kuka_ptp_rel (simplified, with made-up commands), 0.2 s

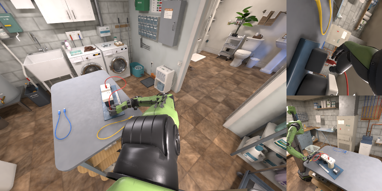R joints -24 57 67 57 -28, 425 -498 89, 97 -15 -17, 18 98 13, 28, tips 15 26 124, 23 68 125, 6 68 126, -10 40 65. Torso joints 811. Base. Head -77 44. Camera 68 -80 691, 16 -70 -69, -98 -22 0

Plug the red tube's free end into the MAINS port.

PTP_REL {A1 -1.08, A2 1.76, A3 0.85, A4 0.93, A5 -3.39}
GRIP(28.0)
